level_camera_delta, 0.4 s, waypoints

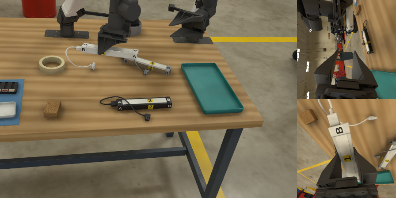R -94 658 1081, -4 98 -19, 15 19 97, 40. L 160 602 1182, -61 19 -77, 25 97 4, 44. Camera 815, 7 62 78, 99 -12 0

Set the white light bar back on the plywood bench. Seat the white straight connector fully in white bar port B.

R511505477501454514490 L500500500500500500500
